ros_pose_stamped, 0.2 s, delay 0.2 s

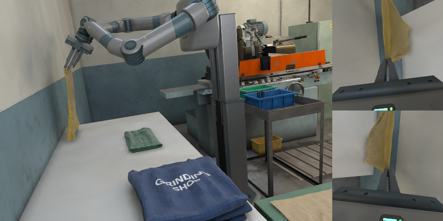R 807 -272 1249, 59 19 -79, 81 -7 59, 6. L 808 -5 1249, 59 -19 -79, -81 -6 -59, 7. Base. Camera 612 1535 1287, -20 -95 -23, -97 23 -11
right_pose: {position: {x: 0.8070, y: -0.2720, z: 1.2486}, orientation: {x: 0.670, y: 0.666, z: 0.292, w: 0.147}}
right_gripper: {position: 0.0058}
left_pose: {position: {x: 0.8082, y: -0.0053, z: 1.2485}, orientation: {x: -0.667, y: 0.669, z: -0.292, w: 0.149}}
left_gripper: {position: 0.0071}
base: {forward: 0.0000, left: 0.0000, turn_left: 0.000}

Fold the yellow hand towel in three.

right_pose: {position: {x: 0.7686, y: -0.2720, z: 1.1856}, orientation: {x: 0.676, y: 0.670, z: 0.276, w: 0.134}}
right_gripper: {position: 0.0074}
left_pose: {position: {x: 0.7703, y: -0.0048, z: 1.1851}, orientation: {x: -0.673, y: 0.673, z: -0.275, w: 0.135}}
left_gripper: {position: 0.0074}
